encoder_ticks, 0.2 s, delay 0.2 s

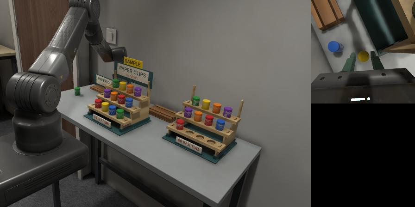R joints -29 62 63 -17 75 145, 616 163 881, -13 -40 -91, -95 32 0, 40. Torso joints 486. Base. Camera -256 -732 1358, 73 57 -38, 64 -76 9
1719,2748,2766,1852,2899,3701,40,486,0,0,2048

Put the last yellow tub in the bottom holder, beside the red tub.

1719,2766,2771,1850,2878,3708,44,486,0,0,2048
